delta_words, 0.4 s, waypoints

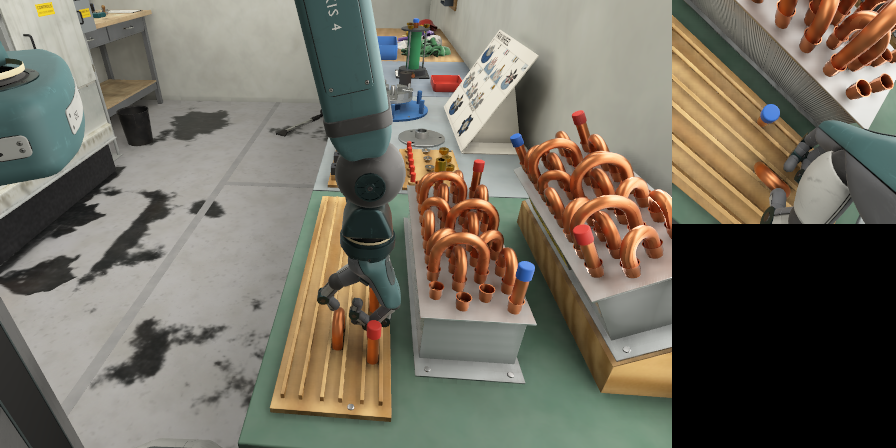R 3 437 446, -60 80 6, 79 60 -8, 14, tips 17 27 107, 17 67 108, 6 44 74. Base. Camera 468, 0 53 85, 100 1 0

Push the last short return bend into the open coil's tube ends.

R left 8 down 10 away 1 tipaway 0 close 9t501505500i501491500m500500500 B501500500
